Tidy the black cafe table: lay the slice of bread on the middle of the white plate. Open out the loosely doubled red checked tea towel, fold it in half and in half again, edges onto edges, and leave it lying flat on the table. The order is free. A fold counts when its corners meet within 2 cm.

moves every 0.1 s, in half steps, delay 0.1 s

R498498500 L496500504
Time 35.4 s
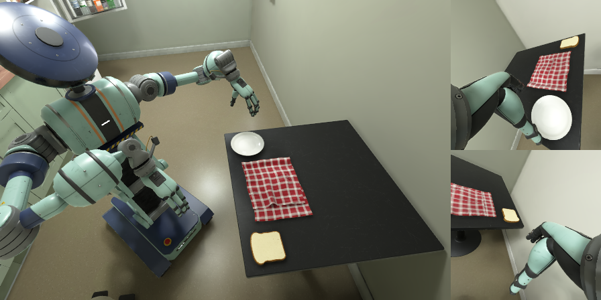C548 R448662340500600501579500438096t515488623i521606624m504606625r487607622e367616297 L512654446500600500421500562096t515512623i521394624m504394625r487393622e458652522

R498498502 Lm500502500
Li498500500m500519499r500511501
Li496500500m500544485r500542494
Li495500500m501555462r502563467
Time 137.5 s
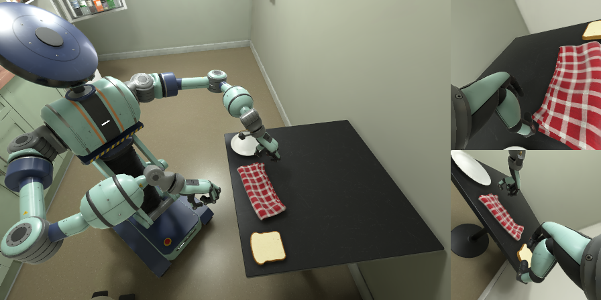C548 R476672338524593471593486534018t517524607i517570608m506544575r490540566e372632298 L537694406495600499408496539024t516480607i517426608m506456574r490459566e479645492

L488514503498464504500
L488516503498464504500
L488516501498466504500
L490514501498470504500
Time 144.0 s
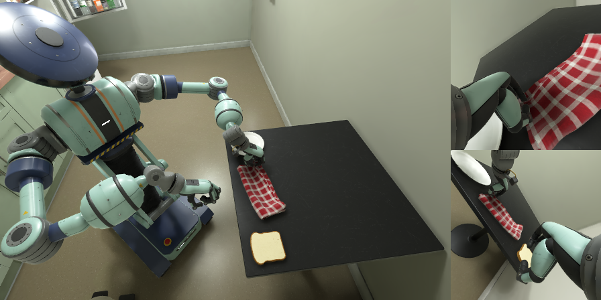C548 R476672338524593471593486534018t517524607i517570608m506544575r490540566e372632298 L524706405496600493401495488000t518465606i519447608m507456564r490458557e479652488

L506496501t500509502i498486500m500501508r500500507
L508494501i499492500r500501505
L508488503t500502499m500500504
L509480505
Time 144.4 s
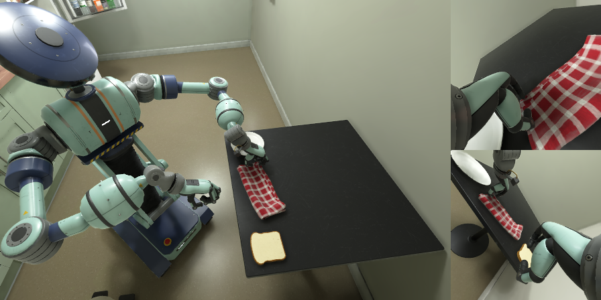C548 R476672338524593471593486534018t517524607i517570608m506544575r490540566e372632298 L526705405495600493401495488014t518473608i517432608m507457573r490459565e479651487

L509470505500498498500
L509464505
L509466505
L504478504
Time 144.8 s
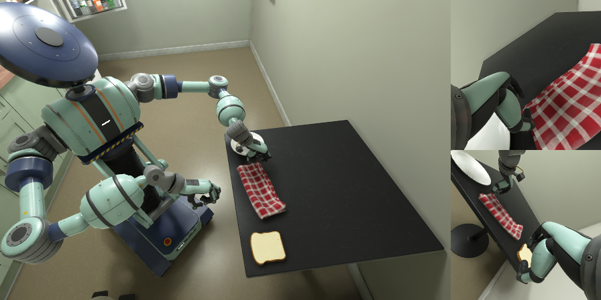C548 R476672338524593471593486534018t517524607i517570608m506544575r490540566e372632298 L528699406496600493401495487014t518474607i517432608m507457575r490460566e479650487

L500490502
hold
hold
L500500502500508500500t500498500i500502500
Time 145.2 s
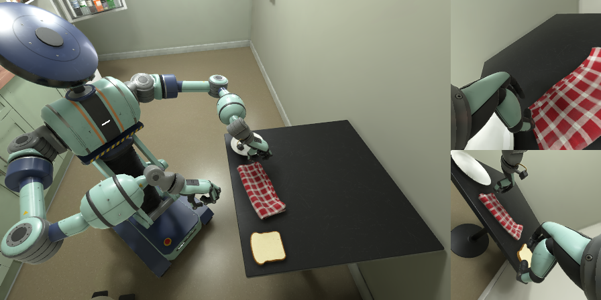C548 R476672338524593471593486534018t517524607i517570608m506544575r490540566e372632298 L529697406496600493401495487014t518474607i517432608m507457575r490460566e480649488

L500500502500518500500t500495500i501505500e503496492
L502502502502526498500
L502502502502532498500i501505500
L502502502502536500500i500504500
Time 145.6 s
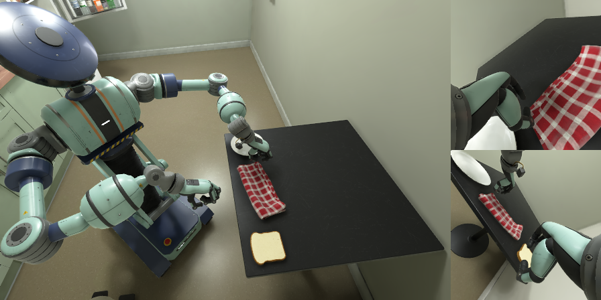C548 R476672338524593471593486534018t517524607i517570608m506544575r490540566e372632298 L530698406496600495400496502008t518469607i518437608m507457575r490460566e479647490

L502502502500536500500t500499500
L502502504500536498500t500498500
L504502504500536498500t500500499i500502499
L504502502500536498500t500498498i501504498m500500498r500500498
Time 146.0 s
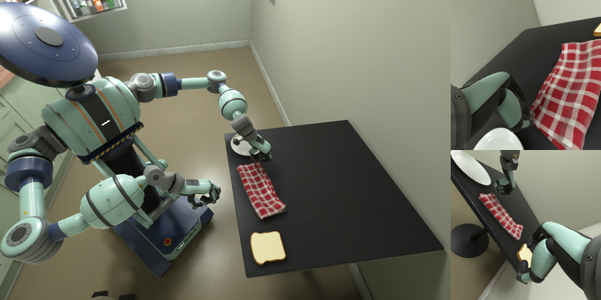C548 R476672338524593471593486534018t517524607i517570608m506544575r490540566e372632298 L531699406495600497404497529004t518467607i518440608m507457575r490460566e478646494

L504502502500536498500t500499500i500500501m499500500r500500501
L502502502502536498500t500499500i500501500m499500500r499500500
L502502504502536498500t500500501i500498501r500500501
L502504504500536498500i500499500
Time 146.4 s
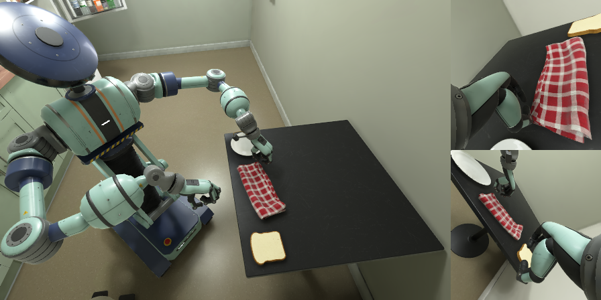C548 R476672338524593471593486534018t517524607i517570608m506544575r490540566e372632298 L532700406496600499416497554002t518466606i518442608m506457574r490460566e477646497

L502504502500536498500
L502502502500538498500
L502502502500538498500
L502504504500536498500
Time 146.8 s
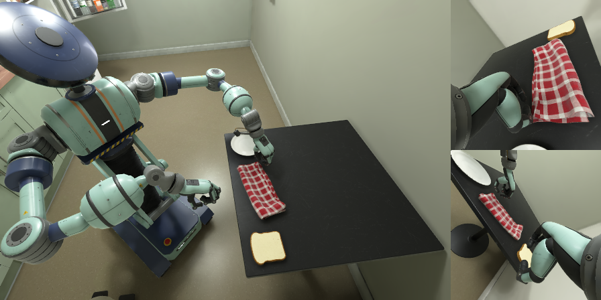C548 R476672338524593471593486534018t517524607i517570608m506544575r490540566e372632298 L533701407497600500433498575003t518466606i519441608m506457574r490460566e476646498

L502504502500536498500
L502502502500534498500e511508471
L502502502500532498500
L500502504500526498500
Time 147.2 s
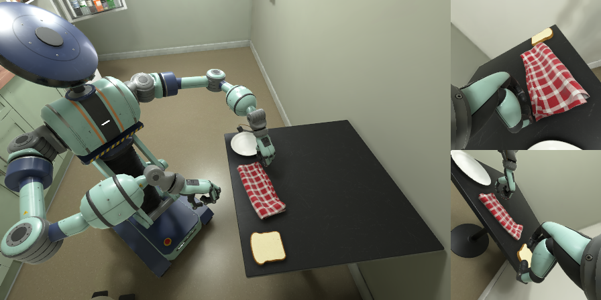C548 R476672338524593471593486534018t517524607i517570608m506544575r490540566e372632298 L535701407499600500455499589003t518466606i519441608m506457574r490460566e477646497

L498502504500522498500
L498502502500518498500
L498506500500512500500
L492512501500506500500
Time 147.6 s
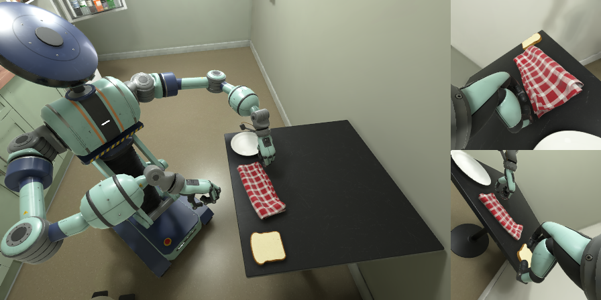C548 R476672338524593471593486534018t517524607i517570608m506544575r490540566e372632298 L535702407500600500469500595003t518466606i519441608m506457574r490460566e477647496

L488518501
L486516501
L486510499
L484506498
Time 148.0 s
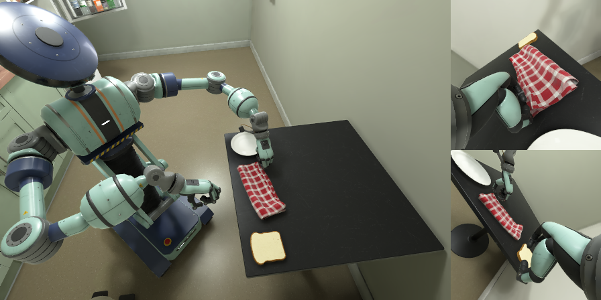C548 R476672338524593471593486534018t517524607i517570608m506544575r490540566e372632298 L533706407500600500470500595003t518466606i519441608m506457574r490460566e477648496

L484504498
L486504497
L488504497498502500500
L490506499
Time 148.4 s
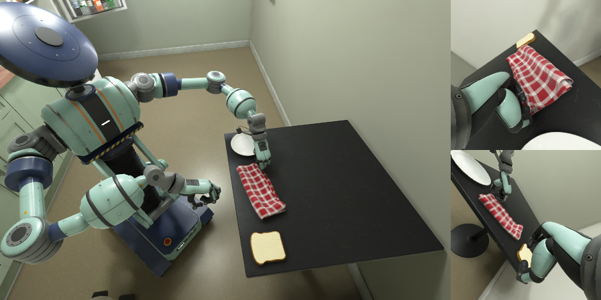C548 R476672338524593471593486534018t517524607i517570608m506544575r490540566e372632298 L530707406500600500470500596003t518466606i519441608m506457574r490460566e476649496

L494506501500500500500
hold
L496498500
L496480502
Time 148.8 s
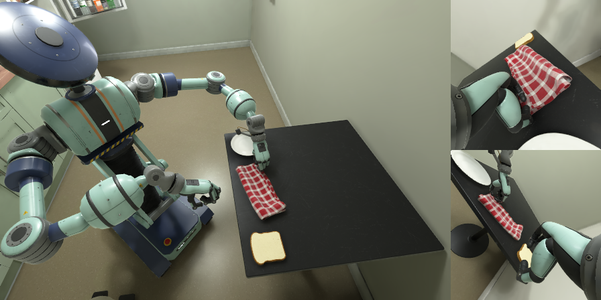C548 R476672338524593471593486534018t517524607i517570608m506544575r490540566e372632298 L530709406500600500471500596003t518466606i519441608m506457574r490460566e476649497

L494462501
L483454494
L468458487
L456470481e508492485
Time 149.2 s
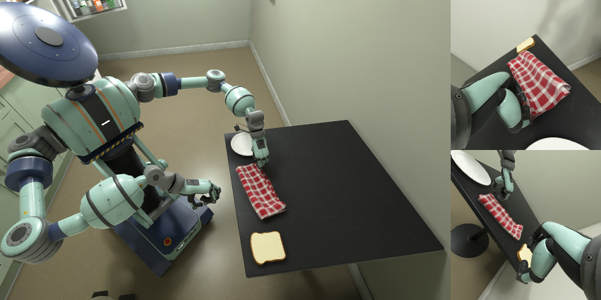C548 R476672338524593471593486534018t517524607i517570608m506544575r490540566e372632298 L527701405500600500471500596003t518466606i519441608m506457574r490460566e476647497

L447482477
L447488475
L449490477
L458490480
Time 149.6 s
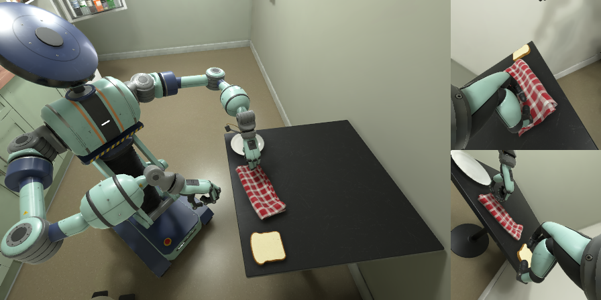C548 R476672338524593471593486534018t517524607i517570608m506544575r490540566e372632298 L517698399500600500471500596003t518466606i519441608m506457574r490460566e476645498

L466492485
L479496492
hold
hold
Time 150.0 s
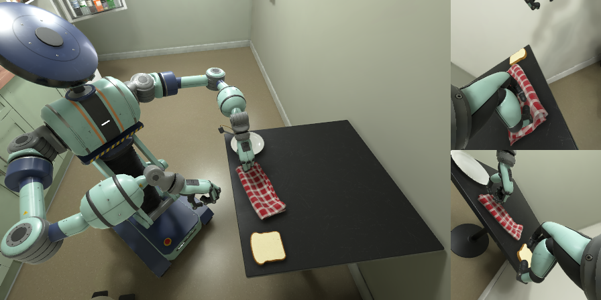C548 R476672338524593471593486534018t517524607i517570608m506544575r490540566e372632298 L511697396500600500471500596003t518466606i519441608m506457574r490460566e476645498

hold
L519498510
L542498520
L568500531
L582502538
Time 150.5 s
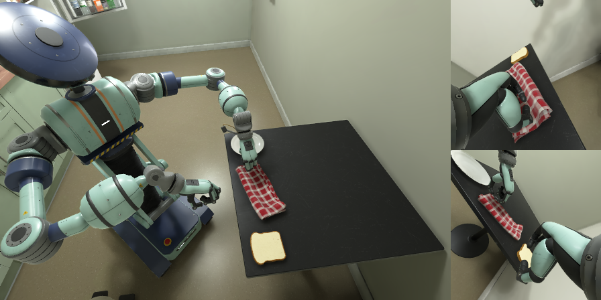C548 R476672338524593471593486534018t517524607i517570608m506544575r490540566e372632298 L516697398499600500471500596003t518466606i519441608m506457574r490460566e476645498

L591502541
L593504541500500498500
L589512539
L582520536e520516438
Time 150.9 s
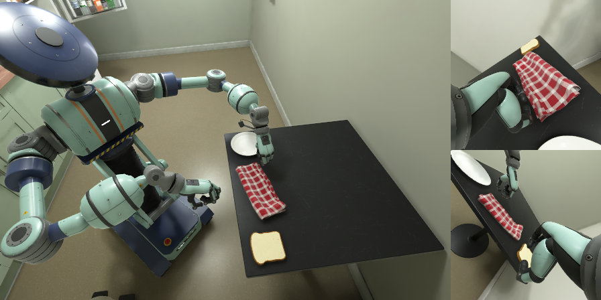C548 R476672338524593471593486534018t517524607i517570608m506544575r490540566e372632298 L535698407500600500471500596003t518466606i519441608m506457574r490460566e477646495

L572524533e519516434
L559522528e517516434
L544520521e517514434
L532514517
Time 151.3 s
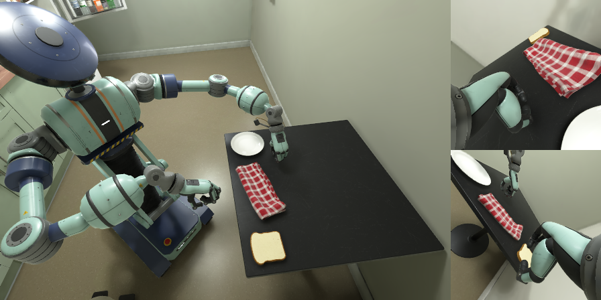C548 R476672338524593471593486534018t517524607i517570608m506544575r490540566e372632298 L551703414500600500471500596003t518466606i519441608m506457574r490460566e480648487

L515506510
L502500504
L496498500
hold
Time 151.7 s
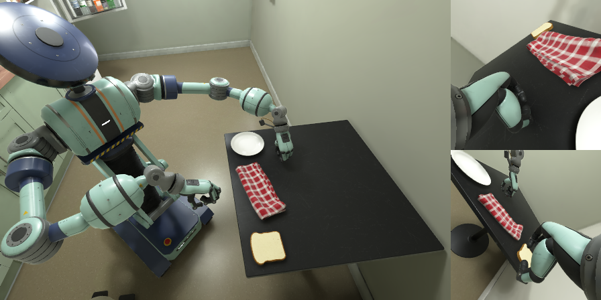C548 R476672338524593471593486534018t517524607i517570608m506544575r490540566e372632298 L556705416500600500471500596003t518466606i519441608m506457574r490460566e481649483

L492496501t500502500i499498500
L477488492500498500500t500505500i499494500
L458476482500496500500t500508501i499491500
L437468472500496500500t499509499i499490500
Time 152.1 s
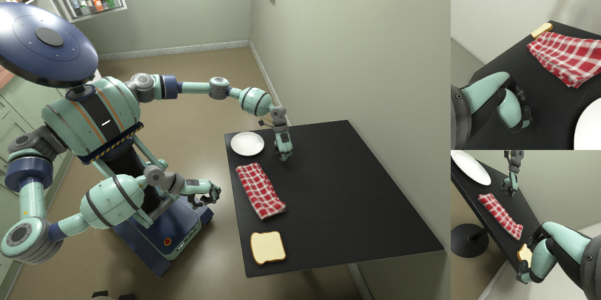C548 R476672338524593471593486534018t517524607i517570608m506544575r490540566e372632298 L555704415500600500470500596006t518468606i518438608m506457574r490460566e480649484

L418464462500494500500t499510501i499489500
L409470455500494500500t497510502i498491500
L406478452500494500500t498507501i499494500
L404490450
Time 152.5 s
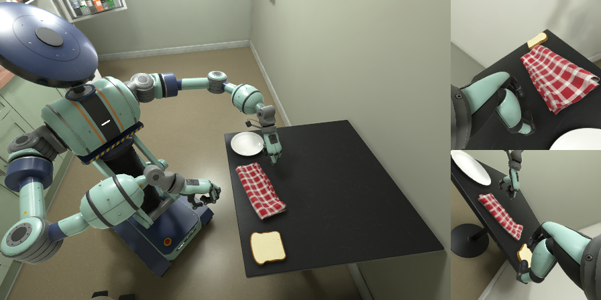C548 R476672338524593471593486534018t517524607i517570608m506544575r490540566e372632298 L539698407500600500467500594024t516480607i517425608m506457574r490460566e478646493

L406496452498496500500t501501499e506498485
L415500455498496502500e508502479
L425498460498496502500
L434502465500496500500
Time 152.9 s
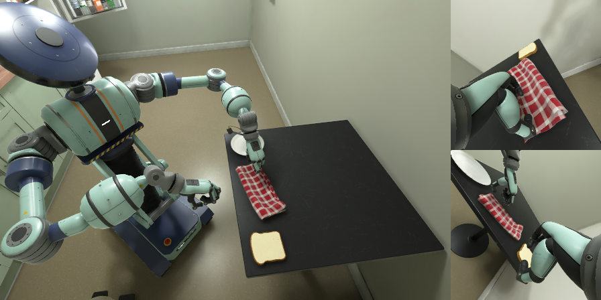C548 R476672338524593471593486534018t517524607i517570608m506544575r490540566e372632298 L520697396500600500464500593029t516484607i516423608m506457574r490460566e478644495

L449504473
L470516483
L489526493
L502528500
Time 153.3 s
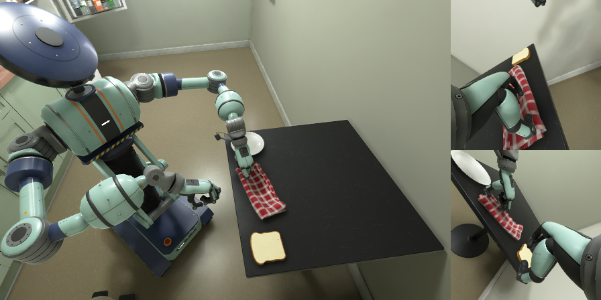C548 R476672338524593471593486534018t517524607i517570608m506544575r490540566e372632298 L510699389501600500462500593029t516484607i516423608m506457574r490460566e478646493

L510524503500502500500
L513518507500506500500
L513510507498506500500
L515506508498506500500
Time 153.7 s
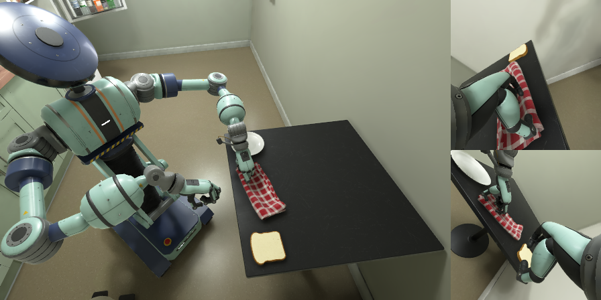C548 R476672338524593471593486534018t517524607i517570608m506544575r490540566e372632298 L511704390500600500464500593029t516484607i516423608m506457574r490460566e478648492

L515506508500506500500
L515506506500506500500
L513504507500506500500
L507502505500504500500
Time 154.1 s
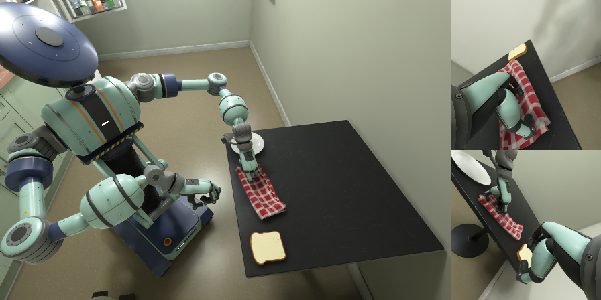C548 R476672338524593471593486534018t517524607i517570608m506544575r490540566e372632298 L515706391500600500468500595029t516484607i516423608m506457574r490460566e478649492

hold
hold
hold
L494488505494498499500t500497499i500504500
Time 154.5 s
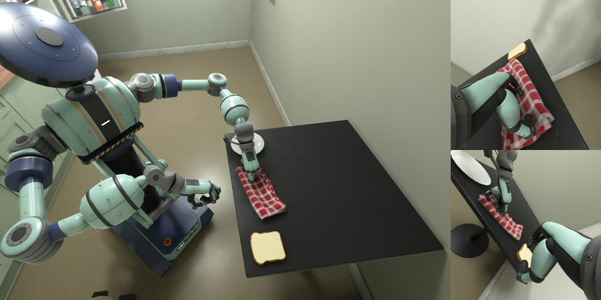C548 R476672338524593471593486534018t517524607i517570608m506544575r490540566e372632298 L516707391500600500470500595029t516484607i516423608m506457574r490460566e478649492

L493476509487496495500t500498500i500502500
L490472515483496494500t500496499i501504499m501500498r500500498
L484476516479494492500i500502500m501500500r499500500
L480484516477494492500t500499500i500502500r499500500
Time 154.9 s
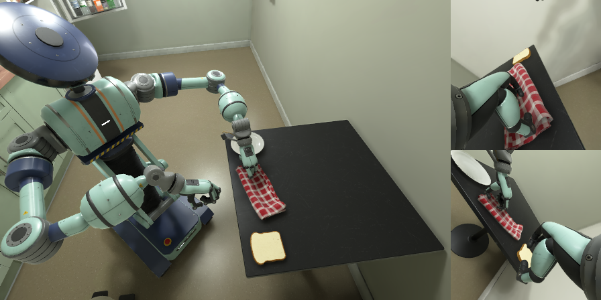C548 R476672338524593471593486534018t517524607i517570608m506544575r490540566e372632298 L515702393504599490468510594024t516480606i517426607m506457573r490460565e476648497

L478494518477494492500t500497499i500504499m500500498r500500499
L480500516479494492500t500499500i500501500m500499501r501500501
L479500514481496494500i500502500m499500500r501500500
L483498512485498495500i500498501m500500502r500500501
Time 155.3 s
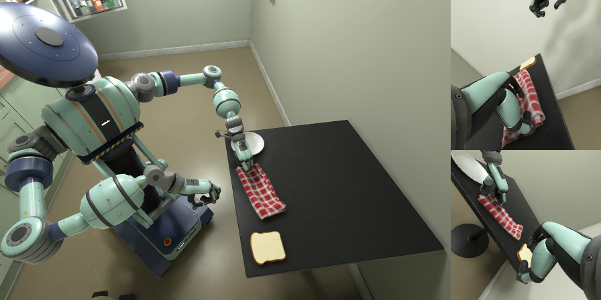C548 R476672338524593471593486534018t517524607i517570608m506544575r490540566e372632298 L511701396510596475465527590020t516478606i517429607m507456573r490460565e471647506

L487498509489498495500m500500501
L490500505494498497500
hold
L496498500
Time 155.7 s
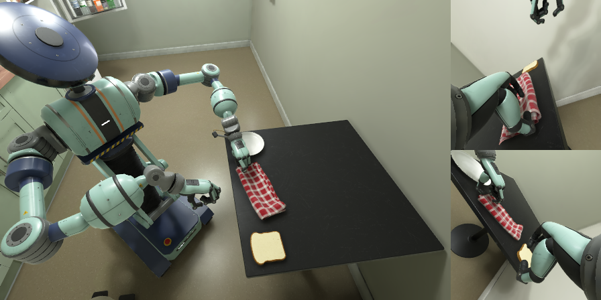C548 R476672338524593471593486534018t517524607i517570608m506544575r490540566e372632298 L510701397513594469465534587022t516478606i517427608m506457574r490460566e469646511

hold
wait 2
L498512500502500504500
L500524498507500505500
L501522494
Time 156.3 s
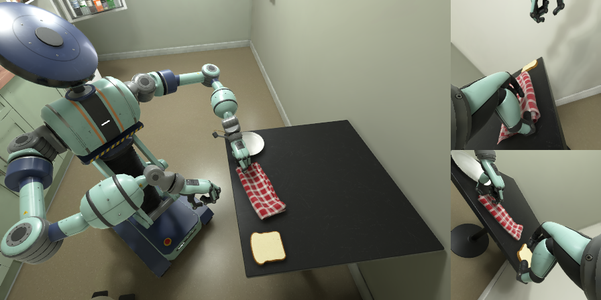C548 R476672338524593471593486534018t517524607i517570608m506544575r490540566e372632298 L510703397512595470464532588022t516478606i517427608m506456574r490460566e469647510

L503512488504500502500
L503504486
L504500483
L504500483
